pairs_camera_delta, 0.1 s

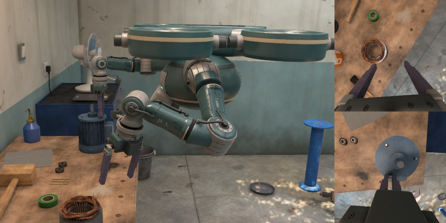R -298 9 1586, -2 96 27, 14 -26 95, 10. L -140 180 975, -27 87 42, 76 -8 64, 80. Camera 612, 2 -96 -26

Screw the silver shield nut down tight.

R: position x=-1 y=+0 z=+0 rotation rx=-0.9 ry=+28.9 rz=+8.0 grip=-10 | L: position x=+0 y=+0 z=+0
